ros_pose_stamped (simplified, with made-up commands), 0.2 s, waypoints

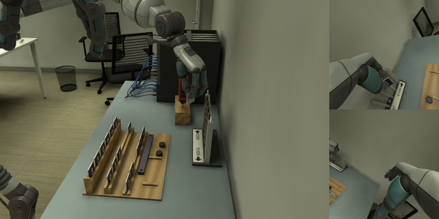R 605 -338 1339, 0 0 -100, 100 0 0, 119, tips 21 -14 152, 30 130 154, 6 130 155. L 829 138 1046, 4 -2 -100, -75 66 -4, 0, tips 21 -48 153, 30 -69 154, 6 -69 154. Base. Camera 808 -720 1433, -7 88 -47, 100 8 0
right_pose: {position: {x: 0.6052, y: -0.3383, z: 1.3395}, orientation: {x: 0.707, y: 0.707, z: -0.002, w: 0.001}}
right_gripper: {position: 0.1190}
right_thumb: {thumb_x: 0.0213, thumb_y: -0.0136, thumb_z: 0.1519}
right_index: {index_x: 0.0299, index_y: 0.1296, index_z: 0.1536}
right_middle: {middle_x: 0.0058, middle_y: 0.1303, middle_z: 0.1545}
left_pose: {position: {x: 0.8290, y: 0.1381, z: 1.0458}, orientation: {x: -0.413, y: 0.910, z: -0.015, w: 0.014}}
left_gripper: {position: 0.0001}
left_thumb: {thumb_x: 0.0214, thumb_y: -0.0483, thumb_z: 0.1531}
left_index: {index_x: 0.0299, index_y: -0.0688, index_z: 0.1545}
left_middle: {middle_x: 0.0056, middle_y: -0.0689, middle_z: 0.1545}
base: {forward: 0.0000, left: 0.0000, turn_left: 0.000}

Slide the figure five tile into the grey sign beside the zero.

right_pose: {position: {x: 0.6052, y: -0.3387, z: 1.3396}, orientation: {x: 0.707, y: 0.707, z: -0.001, w: 0.001}}
right_thumb: {thumb_x: 0.0212, thumb_y: -0.0135, thumb_z: 0.1519}
left_pose: {position: {x: 0.8464, y: 0.1406, z: 1.0468}, orientation: {x: -0.487, y: 0.873, z: -0.014, w: 0.015}}
left_gripper: {position: 0.0000}
left_thumb: {thumb_x: 0.0233, thumb_y: -0.0617, thumb_z: 0.1482}
left_index: {index_x: 0.0293, index_y: -0.0600, index_z: 0.1514}
left_middle: {middle_x: 0.0060, middle_y: -0.0650, middle_z: 0.1526}
base: {forward: 0.0001, left: 0.0000, turn_left: 0.000}
